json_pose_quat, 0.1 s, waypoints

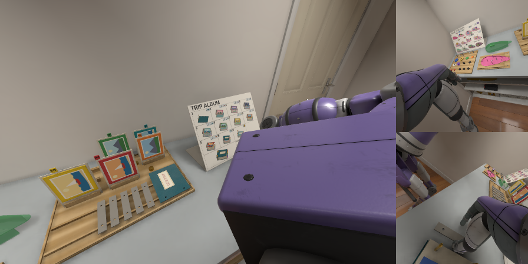R 110 -477 41, -4 3 -100, 52 86 1, 25, tips 15 17 125, 15 70 125, 6 43 74, -10 40 66. L 290 380 362, 0 0 -100, -100 0 0, 96, tips 15 12 123, 21 -106 124, 4 -106 125, -13 -107 122. Base. Head -65 30. Camera 140 -82 463, 36 -79 -50, -91 -42 0
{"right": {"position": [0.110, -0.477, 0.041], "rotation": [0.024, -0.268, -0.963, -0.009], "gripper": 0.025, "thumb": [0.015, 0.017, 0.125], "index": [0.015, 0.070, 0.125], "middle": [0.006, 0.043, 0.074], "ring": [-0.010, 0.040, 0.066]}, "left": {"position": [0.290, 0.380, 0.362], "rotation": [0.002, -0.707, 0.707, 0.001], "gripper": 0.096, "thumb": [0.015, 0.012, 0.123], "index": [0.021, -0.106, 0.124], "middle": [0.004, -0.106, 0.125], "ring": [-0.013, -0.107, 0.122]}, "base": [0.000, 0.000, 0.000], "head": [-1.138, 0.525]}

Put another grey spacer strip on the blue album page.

{"right": {"position": [0.109, -0.477, 0.041], "rotation": [0.018, -0.267, -0.964, -0.005], "gripper": 0.009, "thumb": [0.015, 0.031, 0.125], "index": [0.015, 0.061, 0.125], "middle": [0.006, 0.044, 0.074], "ring": [-0.010, 0.041, 0.066]}, "left": {"position": [0.290, 0.379, 0.362], "rotation": [0.001, -0.707, 0.707, 0.001]}, "base": [0.000, 0.001, 0.001], "head": [-1.133, 0.525]}
